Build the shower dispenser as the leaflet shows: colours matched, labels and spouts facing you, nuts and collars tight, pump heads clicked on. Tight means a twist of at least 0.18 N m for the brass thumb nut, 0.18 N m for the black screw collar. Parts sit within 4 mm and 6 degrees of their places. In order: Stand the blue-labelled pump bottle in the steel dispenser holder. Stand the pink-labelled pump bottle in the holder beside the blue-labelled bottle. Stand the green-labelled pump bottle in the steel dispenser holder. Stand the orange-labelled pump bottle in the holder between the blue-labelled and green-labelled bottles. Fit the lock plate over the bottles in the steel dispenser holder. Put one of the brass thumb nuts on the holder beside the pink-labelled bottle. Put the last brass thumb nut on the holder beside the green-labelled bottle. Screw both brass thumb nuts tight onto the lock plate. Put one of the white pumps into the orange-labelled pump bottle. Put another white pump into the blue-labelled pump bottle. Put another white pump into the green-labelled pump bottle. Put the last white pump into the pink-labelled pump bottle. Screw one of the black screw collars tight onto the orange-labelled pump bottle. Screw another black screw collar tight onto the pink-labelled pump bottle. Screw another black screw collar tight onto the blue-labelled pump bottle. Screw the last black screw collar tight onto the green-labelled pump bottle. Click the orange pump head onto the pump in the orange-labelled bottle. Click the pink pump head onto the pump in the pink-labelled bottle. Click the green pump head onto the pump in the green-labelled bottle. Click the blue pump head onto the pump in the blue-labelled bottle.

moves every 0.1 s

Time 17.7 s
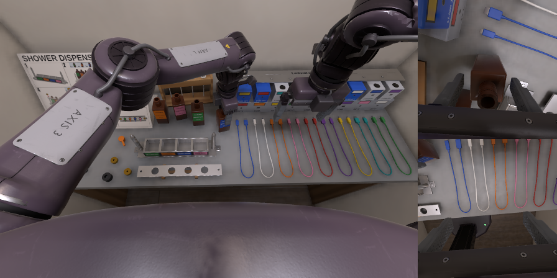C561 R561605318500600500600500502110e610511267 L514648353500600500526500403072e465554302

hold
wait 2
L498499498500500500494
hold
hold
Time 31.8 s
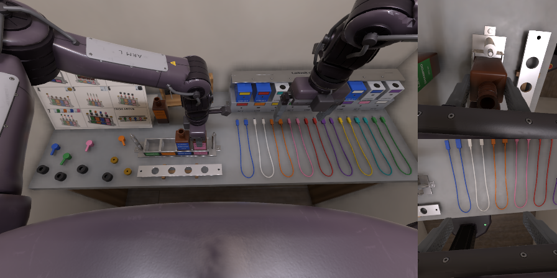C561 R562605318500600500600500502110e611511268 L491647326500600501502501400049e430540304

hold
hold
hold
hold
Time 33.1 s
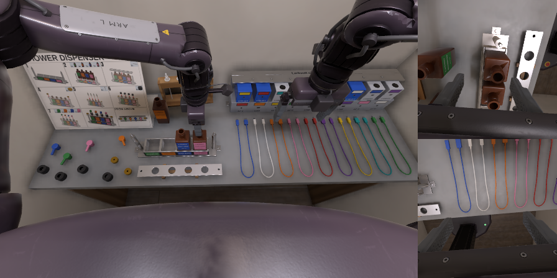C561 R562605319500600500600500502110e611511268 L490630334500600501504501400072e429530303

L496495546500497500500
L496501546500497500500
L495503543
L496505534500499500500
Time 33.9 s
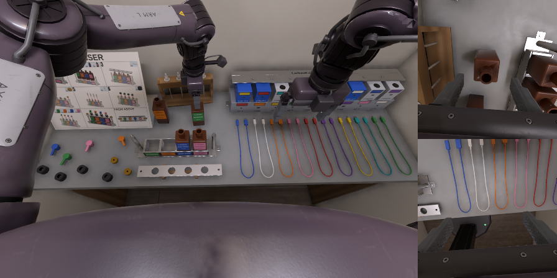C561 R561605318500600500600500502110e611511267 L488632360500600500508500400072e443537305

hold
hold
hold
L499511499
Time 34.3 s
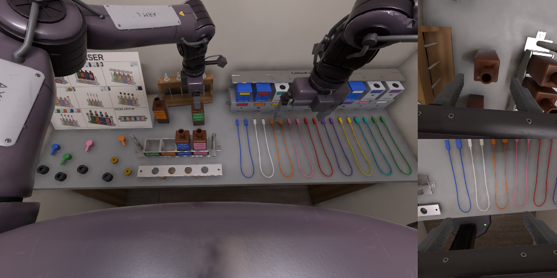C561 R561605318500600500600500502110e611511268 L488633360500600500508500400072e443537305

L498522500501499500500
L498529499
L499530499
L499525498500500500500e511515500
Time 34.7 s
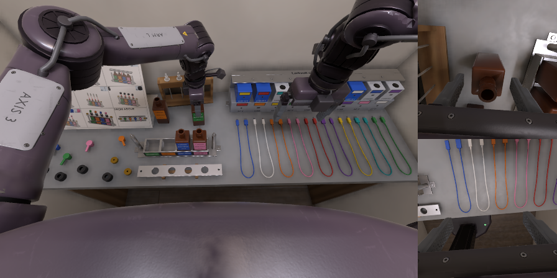C561 R561605318500600500600500502110e611511267 L488646360500600500509500400072e445544306

L499515498
L499506498
hold
L498500499
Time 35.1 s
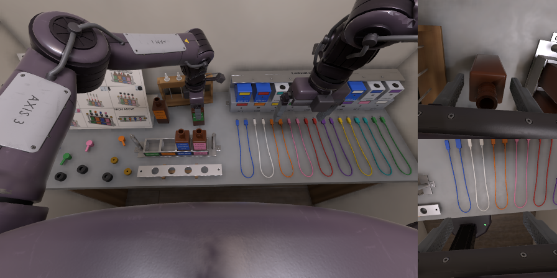C561 R561605318500600500600500502110e611511268 L488649360500600500509500400072e446546306

hold
L499499499500500500494
hold
hold
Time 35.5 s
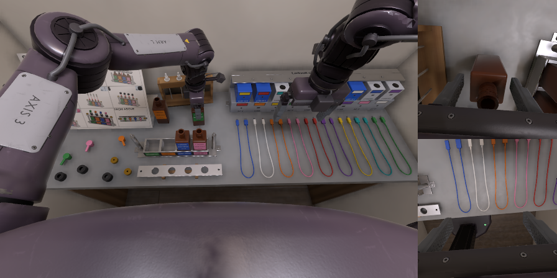C561 R561605318500600500600500502110e611511267 L488649361500600500509500400072e447546306

hold
hold
L499499498500500500494
hold
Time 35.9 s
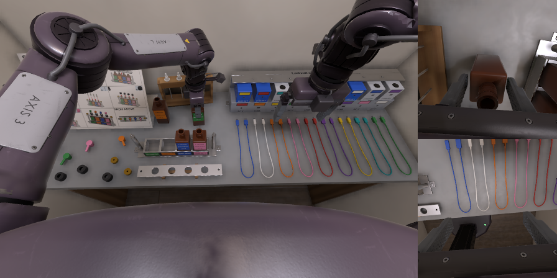C561 R561605318500600500600500502110e611511267 L488649360500600500509500400060e447546306

L499499498500500500494
hold
L498499499500500500494
hold
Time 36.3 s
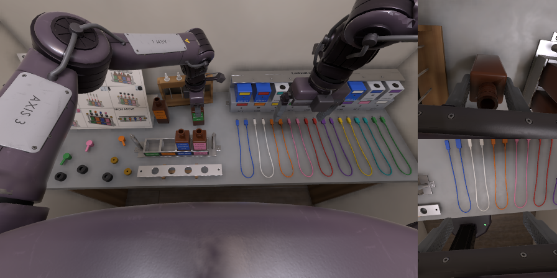C561 R561605318500600500600500502110e611511267 L488649361500600500509500400050e447546306

L499500498500500500494
hold
hold
L499498498
L498490497
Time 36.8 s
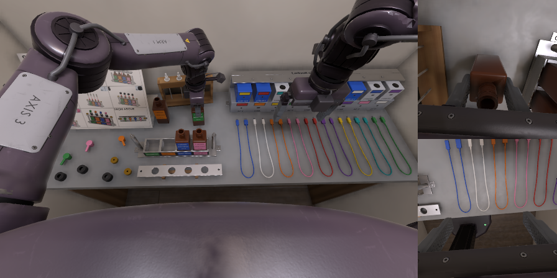C561 R561605318500600500600500502110e611511267 L488648360500600500509500400049e447546306

L494480496
L483478487500501500500
L472481477
L464486471500502499500
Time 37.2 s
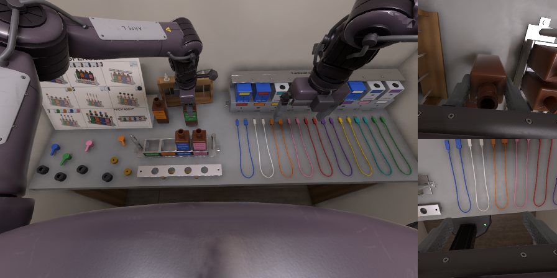C561 R561605318500600500600500502110e610511267 L479640354500600501507501400049e435539305

L462491470
L462494470500502500500e459489487
L463496469e463489485
L463496469499501500500
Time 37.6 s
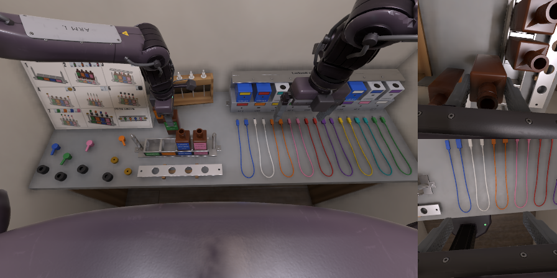C561 R562605318500600500600500502110e611511267 L463637340500600501505501400049e415533299

L463496470499502500500
L464496471
L466497472500501500500
L474498479500501500500
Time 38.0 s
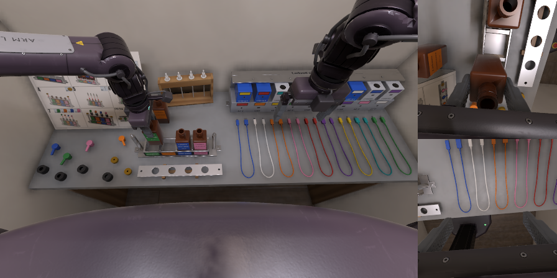C561 R562605319500600500600500502110e611511268 L448636328500600501503501400049e398531288

L483499486
L492499493
hold
hold
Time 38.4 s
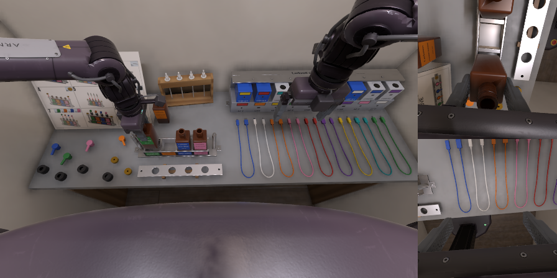C561 R562605319500600500600500502110e611511268 L445636326500600500502500400049e394531285

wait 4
L500499499
hold
hold
L500505498500501500500
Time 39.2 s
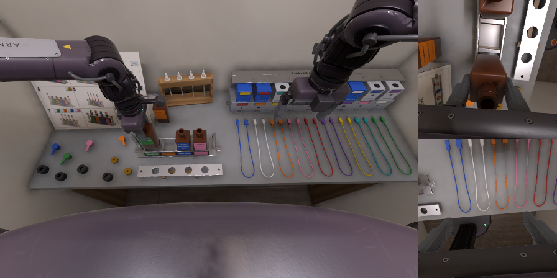C561 R562605319500600500600500502110e611511268 L445636326500600500503500400049e394531285

L500512497
L500519497
L501522498
L500519499
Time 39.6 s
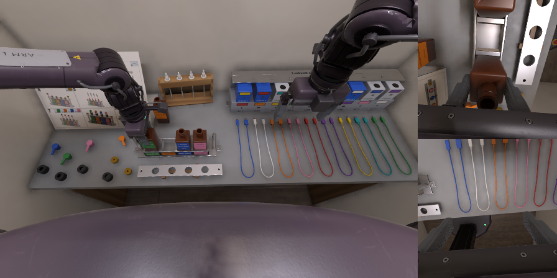C561 R562605319500600500600500502110e611511268 L445644325500600500502500400049e395535287

L500512499e501511503
L500505499e499508501
hold
hold
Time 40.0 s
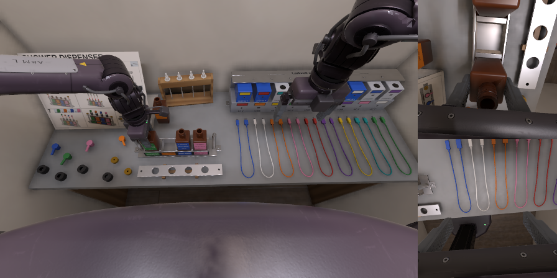C561 R562605319500600500600500502110e611511268 L445647326500600500502500400049e395538287

hold
L500500499500500500523
hold
hold
hold
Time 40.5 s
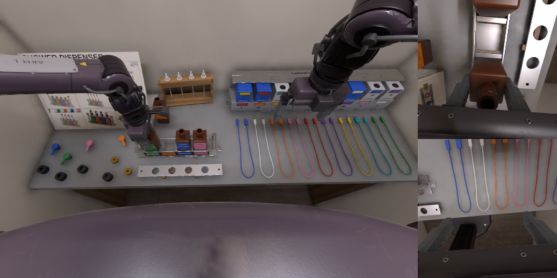C561 R562605319500600500600500502110e611511268 L445647326500600500502500400056e395538288

hold
hold
L500497499
L500487499
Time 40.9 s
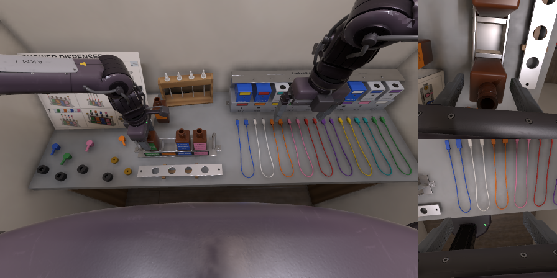C561 R562605319500600500600500502110e611511268 L445646325500600500502500400072e395538287

L500476500
L500465503
L501459509
L503468524
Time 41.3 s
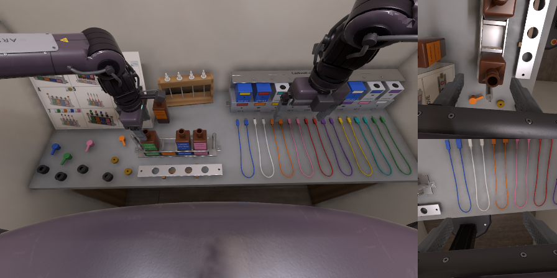C561 R562605319500600500600500502110e611511268 L446631329500600500502500400072e394532285

L505481540e525490518
L507492548e532495523
L507498550e535502524
L506502547e537507524
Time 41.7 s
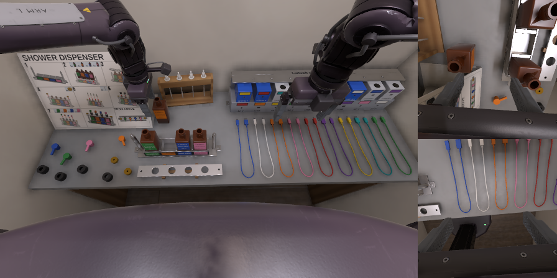C561 R562605319500600500600500502110e611511268 L448628351500600499502499400072e406530293

L506504542e537509521
L504508530
L502510517
L500507506501499500500
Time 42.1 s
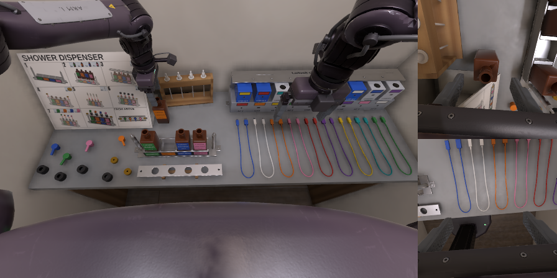C561 R562605318500600500600500502110e611511267 L450632363500600500502500400072e418534300

hold
hold
hold
L498511499
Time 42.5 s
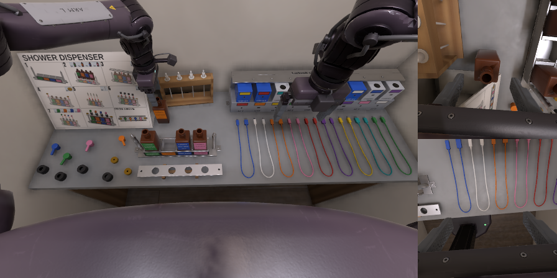C561 R562605318500600500600500502110e611511267 L450632363500600501502501400072e418535300

L497522499
L498529499
L499530499
L499525498
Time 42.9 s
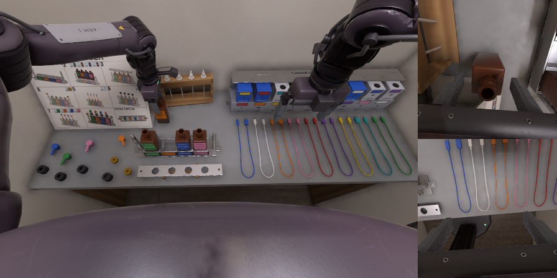C561 R562605318500600500600500502110e611511267 L449645363500600500502500400072e419542301

L500516498
L500507498
hold
hold
L499499499
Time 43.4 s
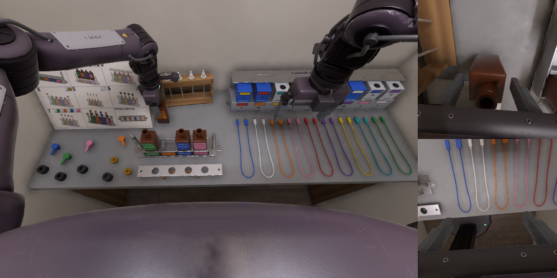C561 R562605318500600500600500502110e611511267 L449649363500600500502500400072e420544302

hold
L499499499
L499499499500500500494
hold
L500499498
hold
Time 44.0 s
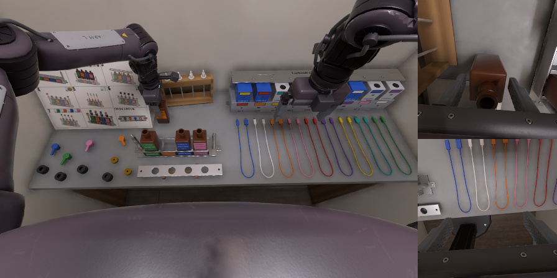C561 R562605318500600500600500502110e611511267 L449649363500600500502500400066e420544302

L500499499500500500494
hold
L499500498500500500494
hold
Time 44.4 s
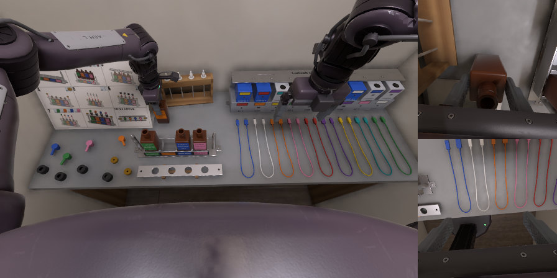C561 R562605318500600500600500502110e611511267 L449649363500600500502500400054e420544302

L499499498500500500494
hold
L500499499500500500494
hold
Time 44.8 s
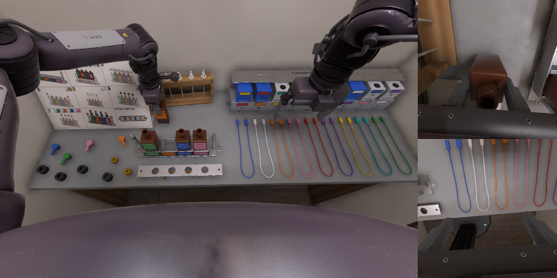C561 R562605318500600500600500502110e611511267 L449649363500600500502500400049e420544302

L500492497
L500481495
L502469489e491480495
L505460478e485473491
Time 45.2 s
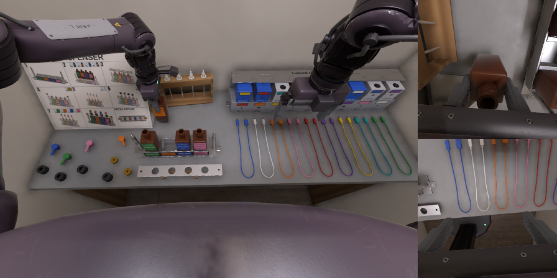C561 R562605318500600500600500502110e611511267 L450639359500600500502500400049e417539300

L507456470e481472487
L508457466
L510462462
L512469458
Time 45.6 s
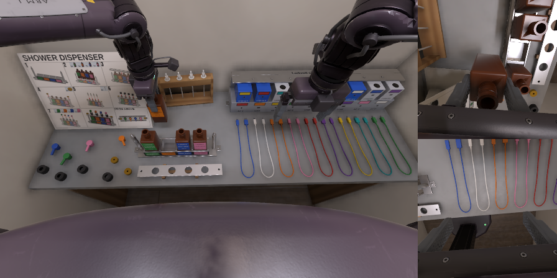C561 R562605318500600500600500502110e611511268 L455621344500600501502501400049e407528294

L512481454
L513496452e488497491
L510516461e494505498
L506536479e500516506
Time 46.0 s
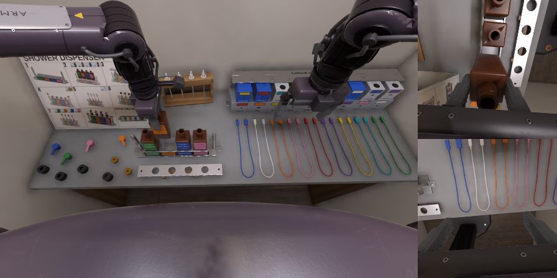C561 R562605319500600500600500502110e611511268 L460623327500600500502500400049e401527290

L502542493
L500533499
L500519499
L499507498
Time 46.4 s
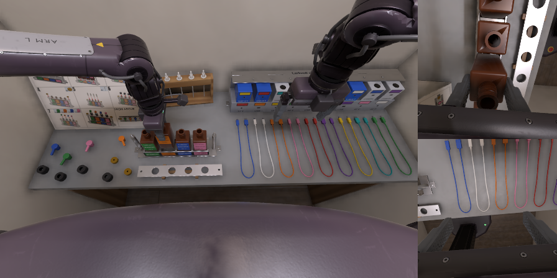C561 R562605318500600500600500502110e611511267 L460636326500600500502500400049e403534292

L499500498501500500500
hold
L500499499
L500503499
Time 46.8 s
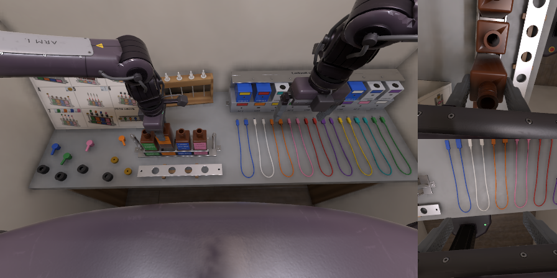C561 R562605319500600500600500502110e611511268 L460636326500600500502500400049e403534293

L500508498
L499515498
L499521498
L500522498501500499500
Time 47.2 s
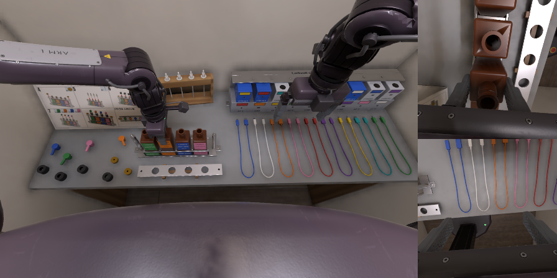C561 R562605319500600500600500502110e611511268 L460644326500600500502500400049e403538294

L500515499
L499508499500500500500
hold
hold
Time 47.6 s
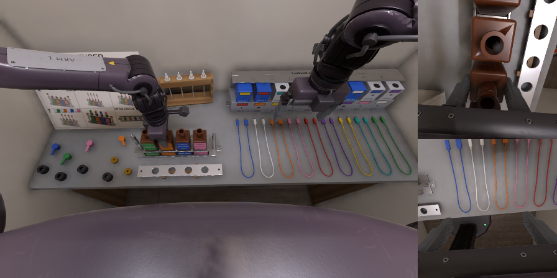C561 R562605318500600500600500502110e611511268 L460647326500600500502500400049e404540294

hold
L500499499500500500513
hold
hold
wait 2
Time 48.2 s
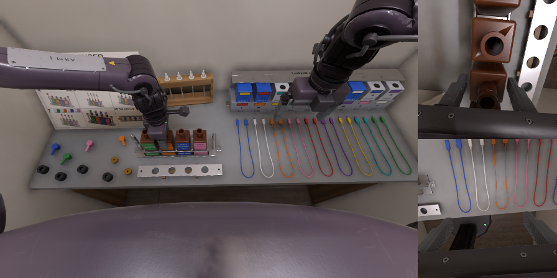C561 R562605319500600500600500502110e611511268 L460647326500600500502500400062e404540294

hold
L499494499e501494500
L499483499
L501470497
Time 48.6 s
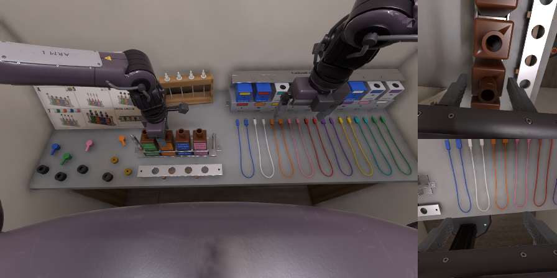C561 R562605318500600500600500502110e611511268 L460642326500600500502500400062e404538294

L502459494
L507462484
L515475469e500487497
L519493461e507496503
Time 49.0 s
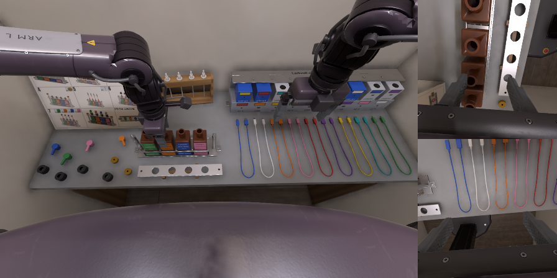C561 R562605319500600500600500502110e611511268 L465629317500600501502501400062e402531291

L520510461e510505508
L517527467
L511539478
L506545486
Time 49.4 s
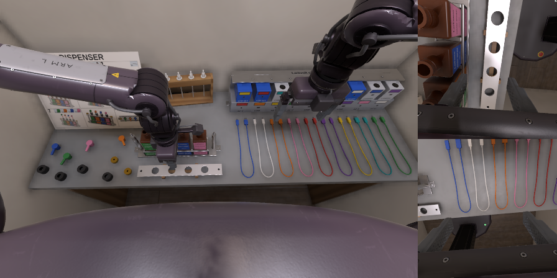C561 R562605319500600500600500502110e611511268 L471642304500600500502500400062e406537295

L504546489
L503540491e512523508
L502529494
L501516497
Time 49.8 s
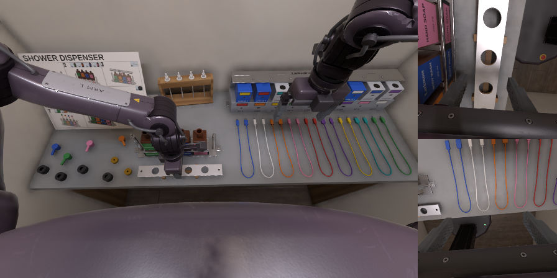C561 R562605319500600500600500502110e611511268 L473658301500600500502500400062e411547299

L500506498
hold
hold
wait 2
L498507500
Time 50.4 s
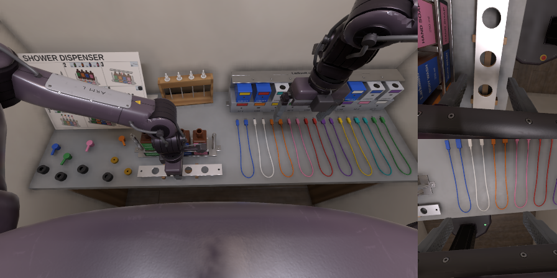C561 R562605319500600500600500502110e611511268 L473659301500600500502500400062e411548299

L498514500
L498515500
L499511499
L500505499
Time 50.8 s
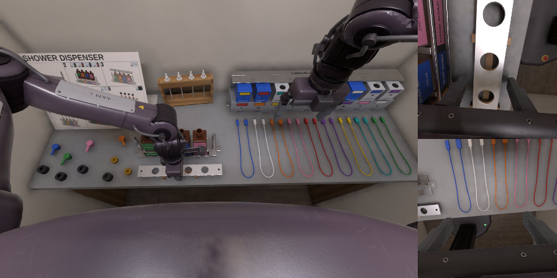C561 R562605319500600500600500502110e611511268 L472665302500600500502500400062e412552299

L500501499
hold
L499500499500499500500
hold
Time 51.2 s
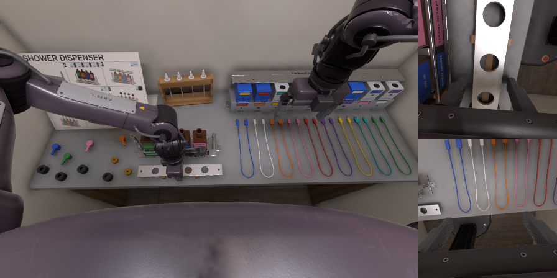C561 R562605319500600500600500502110e611511268 L472666302500600500503500400062e412553299

hold
L499499499500500500492
hold
L500499499
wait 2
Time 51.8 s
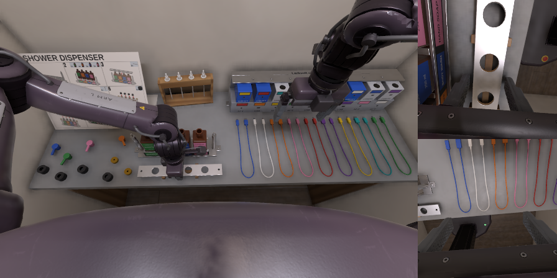C561 R562605319500600500600500502110e611511268 L472666302500600500503500400054e412553299

L499500499500500500492
hold
L499499499500500500492
hold
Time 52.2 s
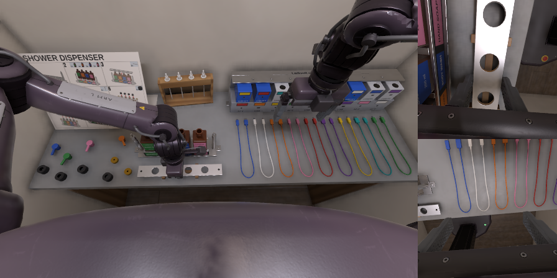C561 R562605319500600500600500502110e611511268 L472666302500600500503500400044e412553299

hold
L500498499
L500489499501500500492
L499477500
Re498499502 L499465504e494476497
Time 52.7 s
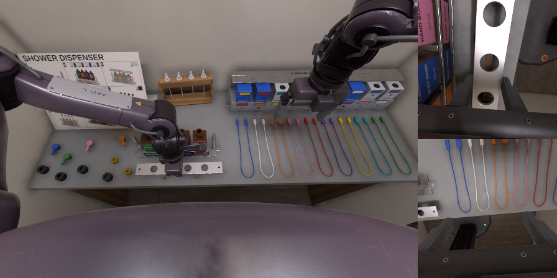C561 R562605319500600500600500502110e611511268 L472659302500600501503501400044e411550299

L498456507499501500500e494472496
L498452509e490471493
L497453512e491472492
L495457519e493475492
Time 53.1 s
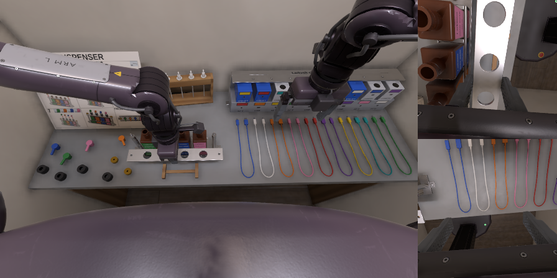C561 R562605319500600500600500502110e611511268 L471638308500600500502500400044e407537296

L495463526e497480494
L494478534e501489498
L493492538e504496502
L494502530e506500504
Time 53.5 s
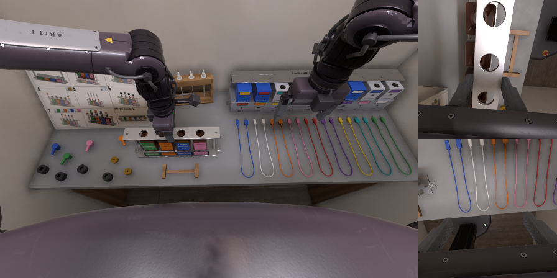C561 R562605319500600500600500502110e611511268 L469630323500600499502499400044e407531294

L496507518501501500500
L498505507
L499501501
hold
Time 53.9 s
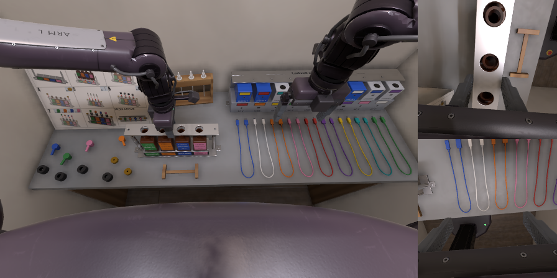C561 R562605318500600500600500502110e611511268 L468632326500600500501500400044e408532295

hold
L499504498500499500500
L498509498
L498514498
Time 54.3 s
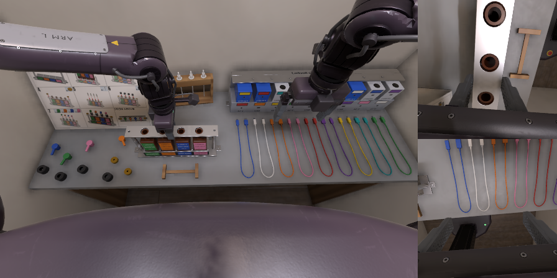C561 R562605319500600500600500502110e611511268 L468635326500600500502500400044e408533296

L499517499
L500514499
L499509499
L499504499
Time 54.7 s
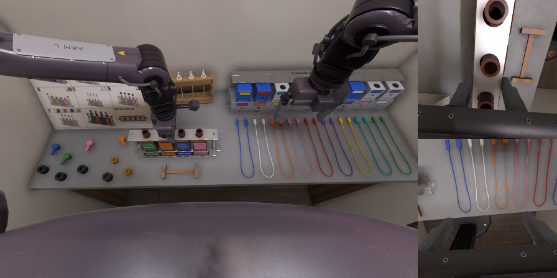C561 R562605318500600500600500502110e611511268 L468641326500600500502500400044e409537297

hold
hold
L500499499500499500510
hold
hold
